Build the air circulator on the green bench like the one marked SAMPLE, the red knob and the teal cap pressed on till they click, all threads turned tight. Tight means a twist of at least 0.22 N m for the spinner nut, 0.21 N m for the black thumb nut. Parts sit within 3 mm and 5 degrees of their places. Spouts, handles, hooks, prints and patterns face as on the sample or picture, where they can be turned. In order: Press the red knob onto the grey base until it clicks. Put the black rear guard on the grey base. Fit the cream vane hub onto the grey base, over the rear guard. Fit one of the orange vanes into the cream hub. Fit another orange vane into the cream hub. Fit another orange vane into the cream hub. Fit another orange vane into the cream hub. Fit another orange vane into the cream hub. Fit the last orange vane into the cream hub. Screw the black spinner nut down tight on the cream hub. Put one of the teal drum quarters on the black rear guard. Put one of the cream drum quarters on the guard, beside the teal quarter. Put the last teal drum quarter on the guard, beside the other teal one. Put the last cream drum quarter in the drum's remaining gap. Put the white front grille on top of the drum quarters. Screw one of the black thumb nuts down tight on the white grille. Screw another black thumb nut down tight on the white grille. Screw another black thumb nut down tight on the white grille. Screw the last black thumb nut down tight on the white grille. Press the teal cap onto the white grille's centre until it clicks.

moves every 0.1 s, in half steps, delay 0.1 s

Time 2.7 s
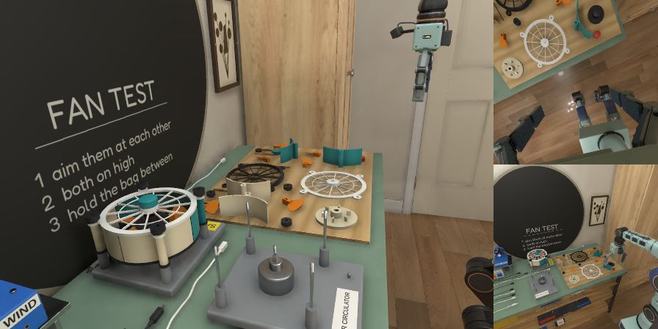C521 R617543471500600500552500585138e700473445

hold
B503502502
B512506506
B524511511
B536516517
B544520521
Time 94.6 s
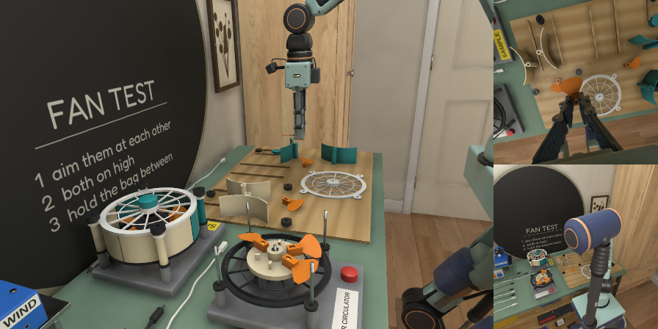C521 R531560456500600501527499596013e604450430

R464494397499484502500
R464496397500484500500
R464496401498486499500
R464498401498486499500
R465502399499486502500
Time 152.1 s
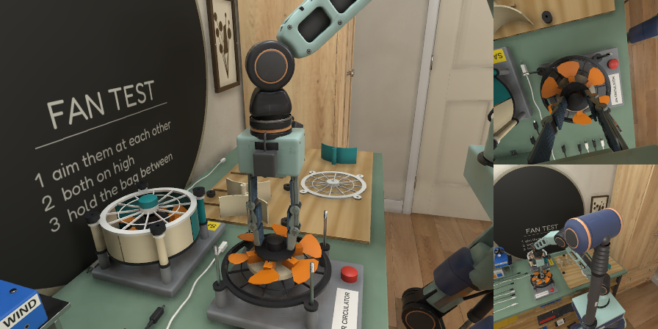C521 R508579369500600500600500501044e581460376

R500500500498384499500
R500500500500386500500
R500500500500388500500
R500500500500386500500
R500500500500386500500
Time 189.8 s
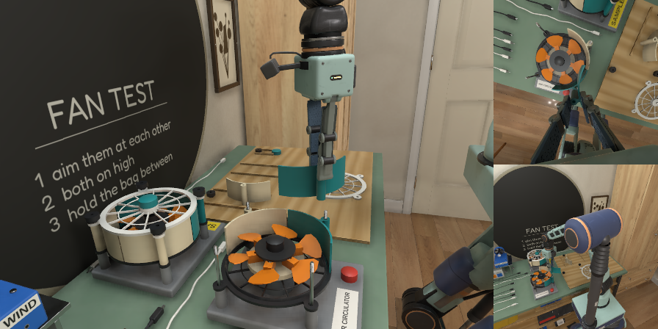C521 R528552376501600501475499597023e602445395

R469494393497482501500
R470498398500482500500e457524460
R473508414500484500500
R480516432499488502500
R488520462
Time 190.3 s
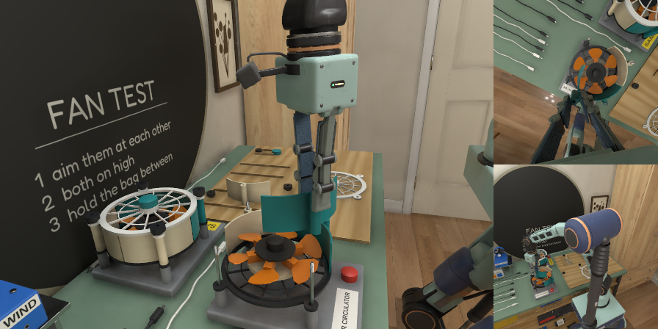C521 R520552349501600501460500592023e590451385

R496520488
R500516500
R502510501
R500504500500498500500
hold
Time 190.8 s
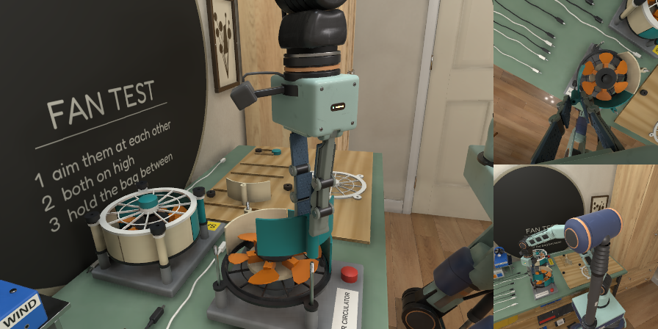C521 R519557346500600500458500591023e589452385

hold
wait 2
R500504500
R500510500
R500512500502500501500
R500512500
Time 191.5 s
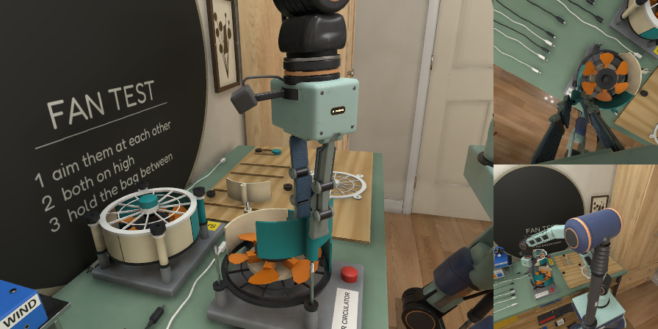C521 R519558346500600501458499591023e588453384

R502510501
R500508500
hold
R500500500
hold
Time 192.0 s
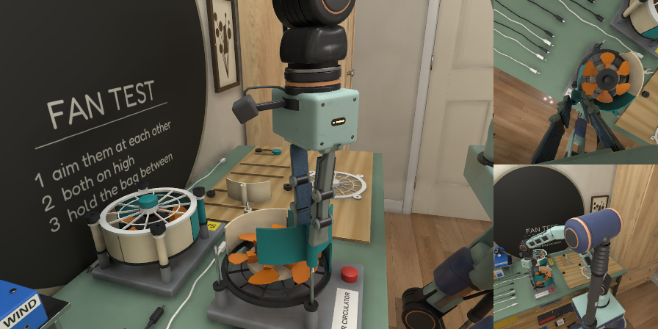C521 R519560346500600501458499591023e588453384

hold
R500514500
R500530500
R500546500498500499500
R500554500
R499554502
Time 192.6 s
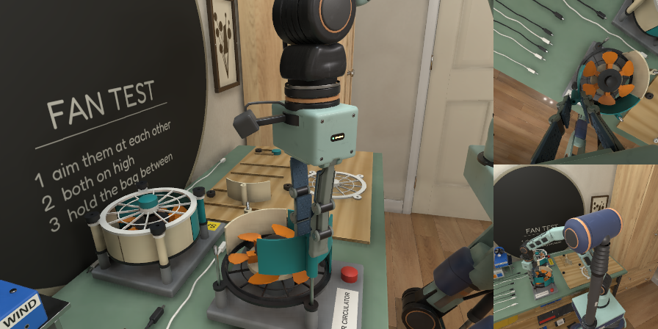C521 R519568346500600500458500591023e584456383

R500548500
R500534500
R500522500
R500512500
R500506500
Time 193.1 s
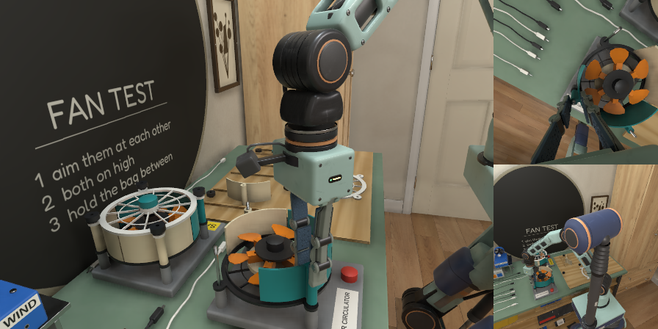C521 R519578346500600500458500591023e581459382

R500502500
hold
hold
R500500500500500500511
hold
hold
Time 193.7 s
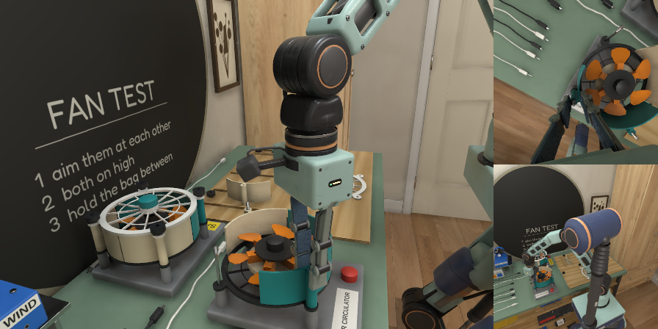C521 R519578346500600500458500591030e580459382

hold
R500492500
R500478500
R500462500500500500504
R499446502
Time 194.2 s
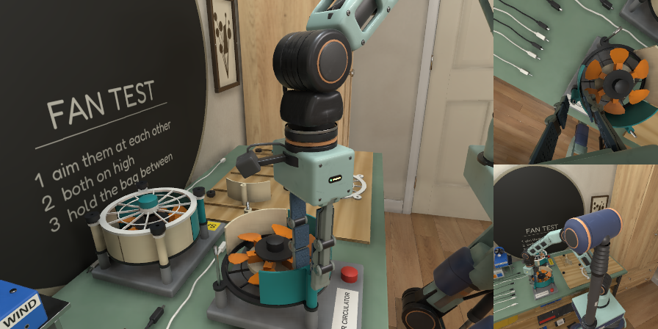C521 R519575346500600500458500591034e582457382

R496444514500502500500
R492454537500506500500
R483470562500512500500
R478482587501518498500
R475492599501520498500
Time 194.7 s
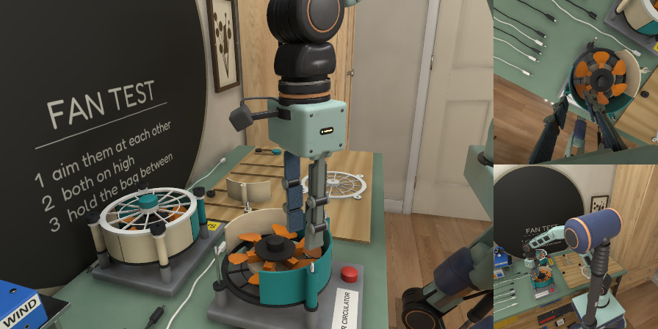C521 R516563356500600500464500593038e587453388

R475496604500520500500
R475500607500520500500
R476504602500520500500
R474508601502520501500
R474510601502520501500
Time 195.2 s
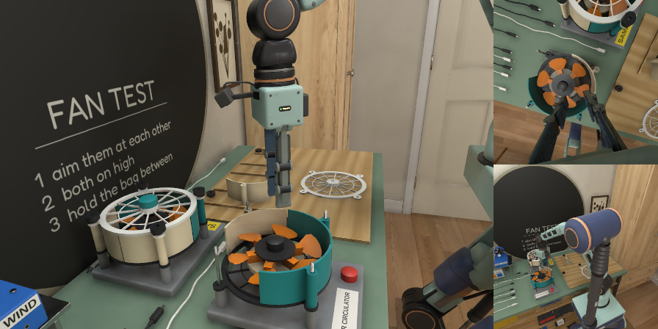C521 R510563385500600500483500599038e586453398

R475512604500520500500
R476514602500520500500
R475516604502520501500
R477516600502520501500
R477518600502520501500
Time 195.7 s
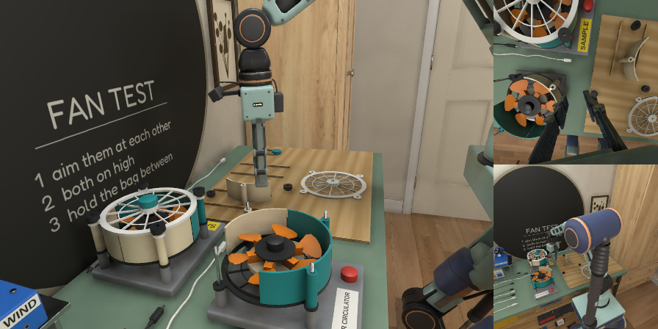C521 R503567413500600500502500600038e580458407

R476522602500520500500
R475524599500518500500
R475526599502518501500
R477532596502520501500
R477538593502520501500
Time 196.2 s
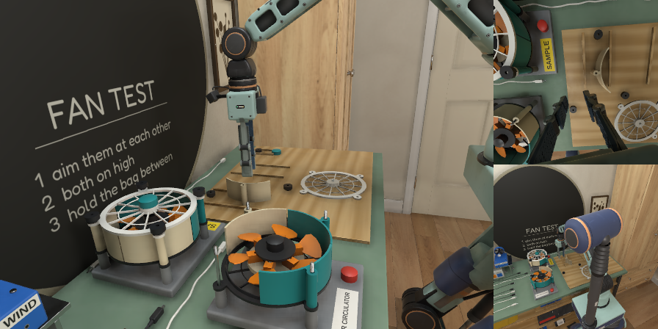C521 R497573441501600500520500598038e571468418

R482542576502514501500
R488542547502508501500
R495534520501504503500
R499522506
R500514500
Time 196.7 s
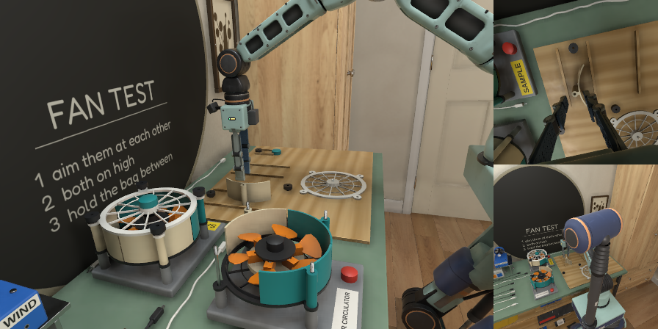C521 R493584455500600500530500595038e566476425

R498508499
R500504500
hold
R500500500
hold
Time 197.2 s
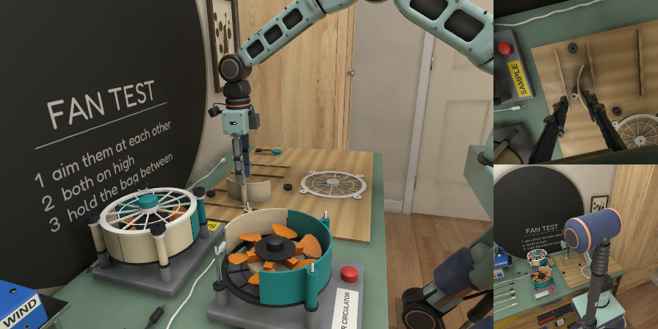C521 R493585455500600500530500595038e565476425

hold
R500514500
R500528500
R500532500
R501526498
R501518498
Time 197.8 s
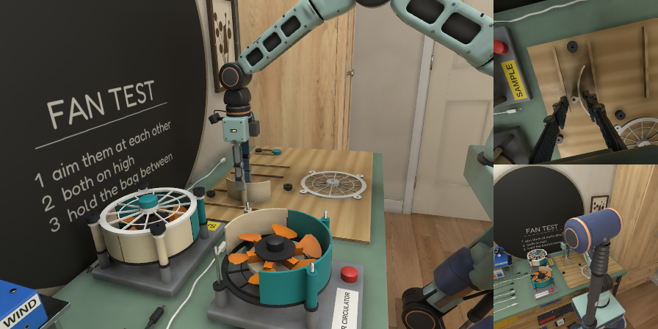C521 R493592455500600500530500595038e564479425

R500510500
hold
hold
R500500500500500500462
hold
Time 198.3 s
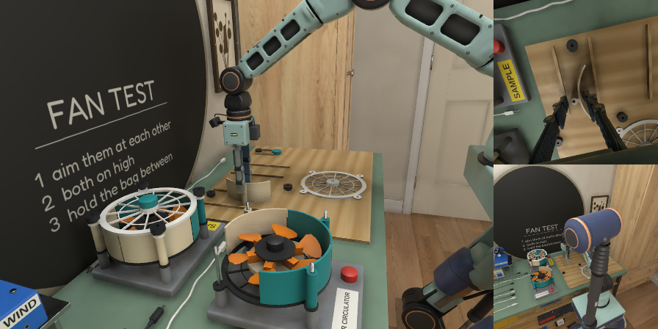C521 R493592455500600500530500595034e563480425

hold
hold
hold
hold
hold
